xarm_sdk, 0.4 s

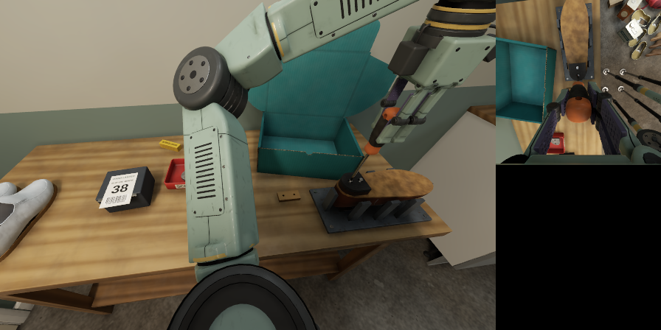R 503 -286 306, 2 -3 -100, -100 3 -2, 31. Base. Head -4 46. Camera 236 -5 499, 69 -5 -72, -7 -100 0
arm.set_servo_cartesian([502.7, -286.4, 306.1, -178.7, -1.9, -92.0])
arm.set_gripper_position(219)
base.move(0.0, 0.0, 0.0)
head.move(-3.9, 46.1)

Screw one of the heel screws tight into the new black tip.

arm.set_servo_cartesian([504.3, -284.1, 303.0, -178.0, 0.4, -147.4])
arm.set_gripper_position(153)
base.move(-0.1, 0.1, 0.0)
head.move(-4.0, 46.0)
